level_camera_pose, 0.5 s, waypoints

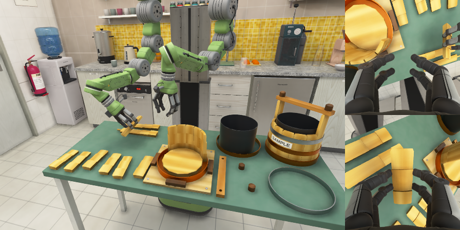R -230 466 888, 58 81 5, 57 -36 -74, 39, tips 18 -27 146, 18 28 146, -18 27 146, -18 -28 146. L -45 364 816, -11 99 1, -82 -10 56, 34, tips 19 25 146, 18 -25 147, -18 -25 147, -18 25 146. Base. Camera 1370, -2 43 90, 100 4 0
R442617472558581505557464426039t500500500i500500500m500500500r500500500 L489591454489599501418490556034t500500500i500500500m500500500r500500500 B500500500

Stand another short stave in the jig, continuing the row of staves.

R467610472592538507512488401025t500508499i500488497m500487497r500513497 L482588469476597499403476503035
